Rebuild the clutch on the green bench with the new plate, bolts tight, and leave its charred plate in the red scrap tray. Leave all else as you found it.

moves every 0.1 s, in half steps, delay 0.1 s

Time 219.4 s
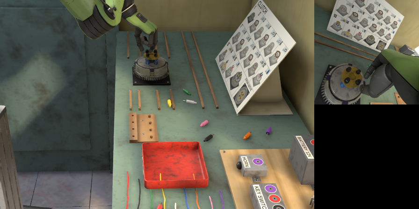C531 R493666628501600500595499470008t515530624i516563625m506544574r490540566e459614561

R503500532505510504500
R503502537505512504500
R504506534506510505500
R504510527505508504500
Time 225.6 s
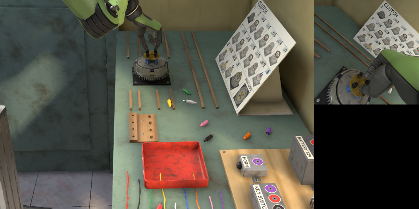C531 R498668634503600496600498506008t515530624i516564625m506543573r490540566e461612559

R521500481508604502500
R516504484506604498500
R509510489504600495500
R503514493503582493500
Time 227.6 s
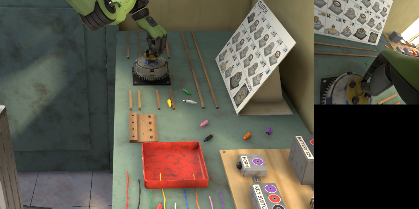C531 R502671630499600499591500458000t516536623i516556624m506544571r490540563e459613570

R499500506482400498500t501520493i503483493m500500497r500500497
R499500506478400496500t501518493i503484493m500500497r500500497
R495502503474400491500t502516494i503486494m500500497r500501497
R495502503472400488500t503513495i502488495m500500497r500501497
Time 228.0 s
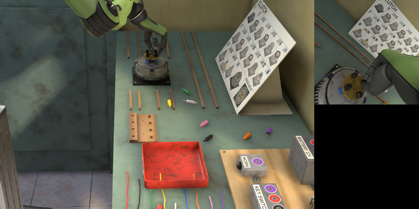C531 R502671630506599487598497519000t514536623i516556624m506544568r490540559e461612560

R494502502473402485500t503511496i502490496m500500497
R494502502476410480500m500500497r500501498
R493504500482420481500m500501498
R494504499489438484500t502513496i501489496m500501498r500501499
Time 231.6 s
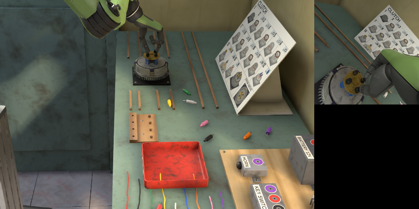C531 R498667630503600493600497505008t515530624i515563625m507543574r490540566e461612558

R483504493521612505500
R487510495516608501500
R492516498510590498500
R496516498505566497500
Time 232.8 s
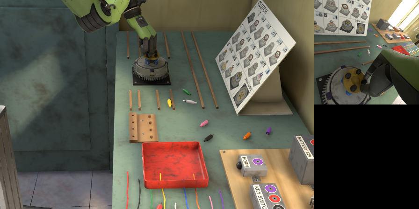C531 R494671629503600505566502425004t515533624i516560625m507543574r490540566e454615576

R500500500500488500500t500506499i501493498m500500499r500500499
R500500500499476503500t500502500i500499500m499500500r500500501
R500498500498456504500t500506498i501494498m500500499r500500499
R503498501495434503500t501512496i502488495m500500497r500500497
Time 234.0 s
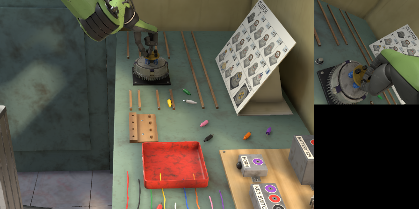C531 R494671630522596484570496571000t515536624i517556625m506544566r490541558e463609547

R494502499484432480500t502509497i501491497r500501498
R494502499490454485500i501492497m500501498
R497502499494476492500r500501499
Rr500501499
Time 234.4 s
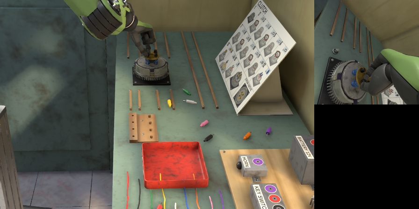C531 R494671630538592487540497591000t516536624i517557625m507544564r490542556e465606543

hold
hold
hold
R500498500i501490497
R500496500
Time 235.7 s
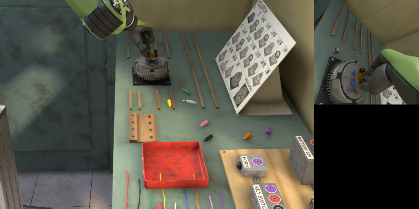C531 R494670630538591487539497592001t516535624i516557625m507545563r490543556e465605542

Rt500498500i500502500
R500500500t500497499i499503499
R498494501
R498490501502500499500t500498500i499503500m500500502r500499502
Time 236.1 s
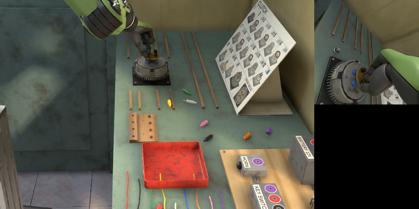C531 R494671630538592487539497592004t516532624i516559625m507545563r490543556e465606543

R500486500i500503501r500499505
R500486500502504499500m500499507r500499506
R500486500503520505500t500499500m500499504r500499505
R503488501510540510500i499501500r500499505
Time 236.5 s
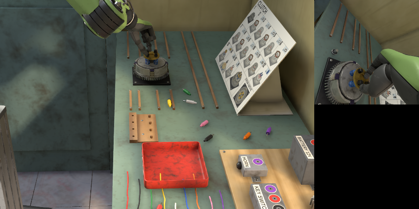C531 R494668630538592487541496591007t516531624i516563626m507544568r490542561e466604542

R508494504518566519500m500499504r500499504
R513498508523586523500t499500501r500499503
R518498512528598522500
R520498515530600518500m500500502
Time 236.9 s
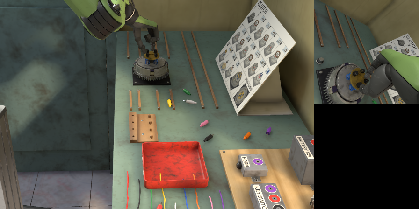C531 R495667631517597486581494559008t515530624i515564626m507542572r490540566e464608548

R523498516530600516500m499501502
R523498516527600511500
R523496516521600510500
R520498515515600507500
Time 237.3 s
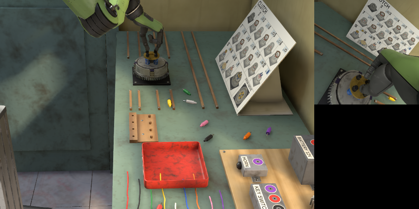C531 R499668635501600500599499490008t515530625i515564626m506543574r490540566e460613562

R515504511506600508500
R510512508498598508500
R505514504496580505500
R500514500495558503500
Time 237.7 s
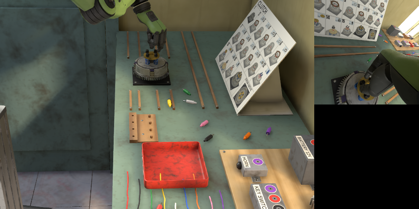C531 R501669638497600504569505428008t515530625i515564626m506543574r490540566e457612583

R499510496497532502500
hold
hold
hold
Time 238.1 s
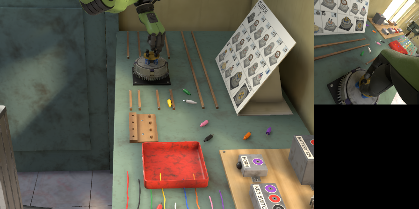C531 R501671638497600503553504416008t515530625i515564626m506543574r490540566e455609593

hold
hold
Rt500505499i500496499
Rt501515496i502486496m500500498r500500498
R500500500500498500500t501505499i501496499m500501500r500500501
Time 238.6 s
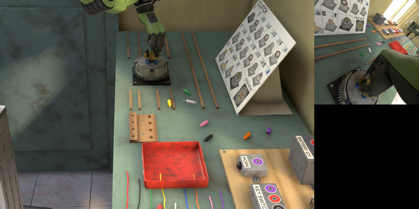C531 R501671638497600503554504416001t515535624i516559625m506543574r490540565e455609593

R500500500500496500500t502512496i502489496m500500498r500500499
R500500500502488499500t503521492i504481492m500500497r500500497
R501500497503476498500t503522491i504480491r500500497
R501498497505452497500i502480491m500500497r500500497
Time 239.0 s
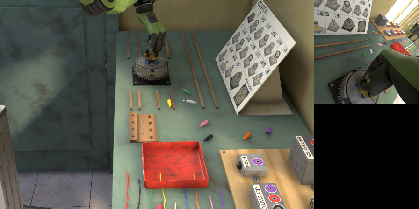C531 R501671638497600503559505419000t514537623i520557624m506543571r490540563e456609592

R503498498507428495500t506520492i496483493m500500497r500500497
R504500499504406495500t508516494i493491496m500500497
R503502498497390492500t506508497i498497499m500500497r500500497
R502502499486382490500t508506499i500501501m500500497r500501497
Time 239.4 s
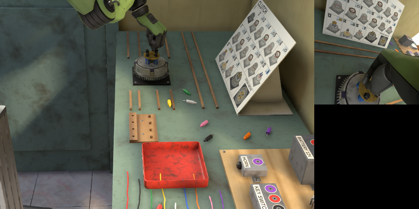C531 R501670638498600504596503471000t509544621i519545620m506544567r490540560e458613571

R500502500474380487500t507503500i499504502m500500497
R499504503464382483500t506501501i498506503r500501498
R497506502461386479500t506500501i498508503m500501499r500501499
R497508502462392473500t506499501i498509503m500501501r500501500
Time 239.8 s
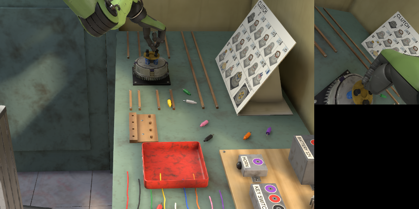C531 R501670638514598485585495552000t509540623i518546621m506544564r490541557e461612559

R496508501466402472500t506499501m500500502r500500502
R497506499476424475500i498510504m500500503r500500503
R502506499487448482500t505500500i498510504m500499504r500499504
R504506499493472490500m500500504
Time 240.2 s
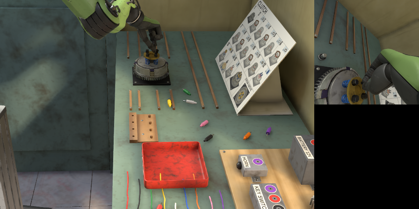C531 R500670638538591483547497588000t512537624i518548621m506544567r490542559e462611554

Rt503501500m500500503r500499503
Rt502500500i498509503m500500502
Rt501498501i499505502m500500502r500499505
Rt500497501i499505502m500500502
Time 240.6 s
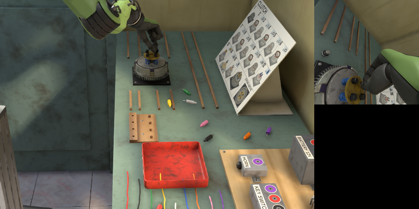C531 R501671638542589485540497592000t515537624i516556625m506544571r490540563e463610552

Rm500500502
Ri500501500m500500502
Ri500499499m500500502
R500498500
hold
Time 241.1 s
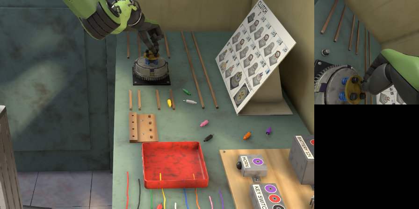C531 R501671638542589484540497592002t515534625i516559626m506544574r490540566e463610552

R500496500t500501499
hold
hold
hold
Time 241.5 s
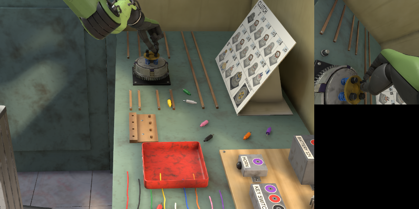C531 R501670638542589484540497592001t515535624i516558625m506544574r490540566e463610552

R500498500
hold
R499500503
hold
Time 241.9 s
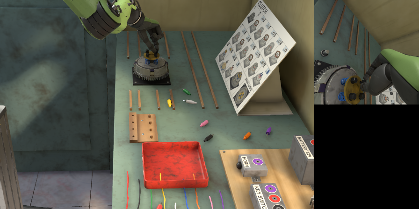C531 R501670638542589484540497592001t515535624i516558625m506544574r490540566e463610552

R499502503
R500502500
R500504500
hold
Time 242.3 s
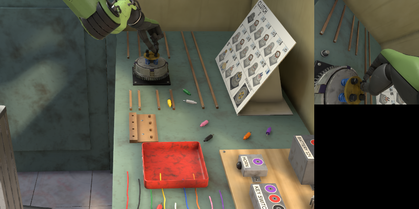C531 R501671638542589484540497592001t515535624i516558625m506544574r490540566e463610552

R500502500
R500502500
hold
hold
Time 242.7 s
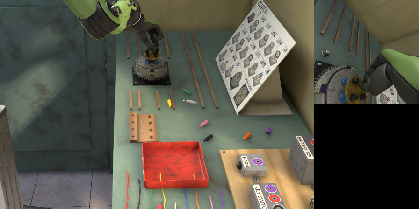C531 R501671638542590484540497592002t515535624i516559625m506544574r490540566e462610552

Rt500501501
hold
Rt500496500i499505500
Rt500495500i499506500
Rt500495500
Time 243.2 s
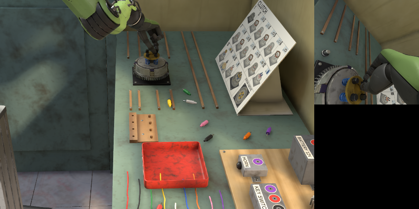C531 R501671638542590484540497592003t515534625i516559625m506544574r490540566e462610552

Rt500498500i500502500
hold
hold
hold
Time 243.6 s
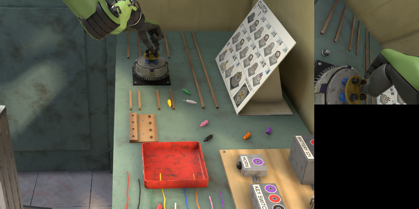C531 R501671638542590484540497592009t515530625i515564625m506544574r490540566e462610552

R500496500
R499492498
R499488498502500499500
R499484498
R500478500501502497500
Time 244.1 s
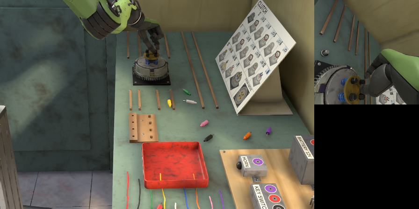C531 R501669638542589485540497592009t515530625i515564625m506544574r490540566e464609551

R500472500
R498474501501500497500
R497480499501500497500
R500488500
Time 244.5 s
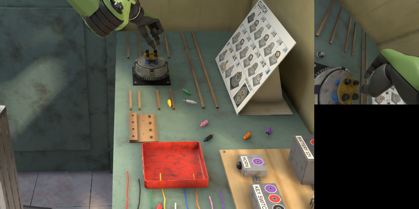C531 R501665638544589485541496591009t515530625i515564625m506544574r490540566e465608551

R500494500
hold
hold
hold
Rt500496501i500506502m500499504
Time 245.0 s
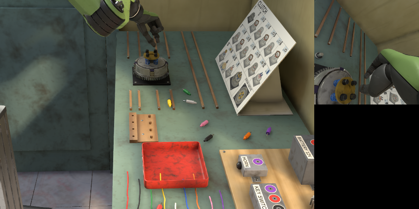C531 R501663638544588485541495591009t515530625i515564625m506544574r490540566e466607551

Rt500483502i501519503m499504522
Rt500469501i503531501m498526543
Rt500465497i506533497m498549544
Rt500474496i506523496m501556526
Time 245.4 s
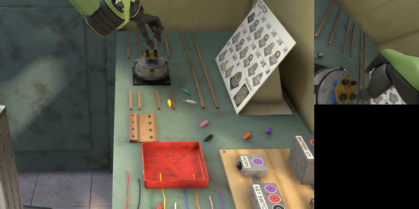C531 R501663638544588485541495591050t515507627i517589628m504556609r490540566e466607551

Ri505512497m502535507
Ri503504499m502518500
Rm501507500
hold
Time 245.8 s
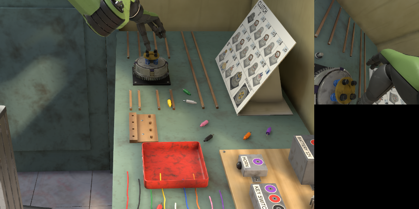C531 R501663638544588485541495591096t515488623i523606624m506604625r490540566e466607551

hold
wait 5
R500500500502508503500t500507501i500495501m500498499
R500500500506518508500t500514501i500487501m500489500
R499500498510528510500t500508501i500487501m500488500
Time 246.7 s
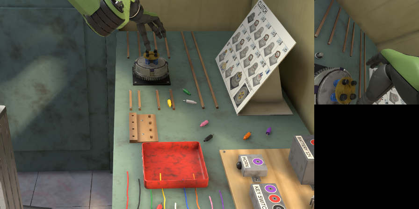C531 R501663638543589485542495590096t515489623i524604625m506606625r490540566e466607551

R499500496512536514500t500505500i500496500m500489500
R500502493516546516500t500503500i500498500m500495500
R499502491518556519500t500505500m500499500r500500499
R498502490520564518500t501514501i500493500m500496500r500501498
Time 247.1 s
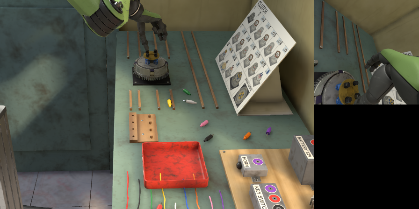C531 R501664637530594483564493576078t515500624i524594626m506592625r490540566e465608553

R498502490521568517500t500503500i500499500m500498500r500501500
R498504490522566514500t500498500m500499500r500500501
R498504490522562511500m500501500
R498502490518552509500
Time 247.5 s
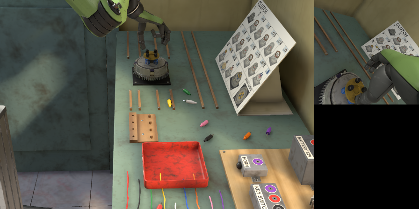C531 R499665636511599488592494538069t515506625i524590626m506590625r490541566e463611557

R497502492516544506500
R497502492511534505500t500499500
R497500495507524503500
R499500498504512502500
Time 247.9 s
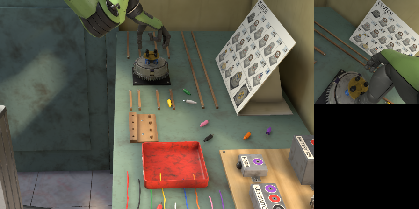C531 R498666634504600498600496503073t515503625i524591626m506591625r490540566e461612560

hold
R500500500500500500500
R500498500
hold
Rt500498500i499502500m500495499
Rt500494500i496507500m499478491
